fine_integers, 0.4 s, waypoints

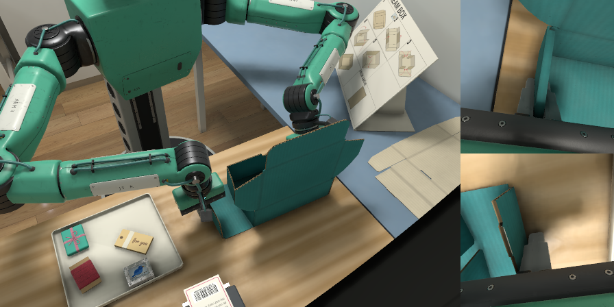R 574 -129 816, 1 7 -100, -17 -98 -7, 0. L 646 188 827, 56 -9 -83, -16 -99 0, 9. Base. Camera 1005 -370 1585, -54 40 -74, 59 81 1
57379,-12867,81598,-30565,2604,-90,0,64593,18829,82651,29497,-2458,9112,900,0,0,0

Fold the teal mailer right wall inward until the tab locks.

57630,-11586,81763,-31147,2658,-72,0,64831,18825,81936,29366,-2338,9651,0,1,-13,-2
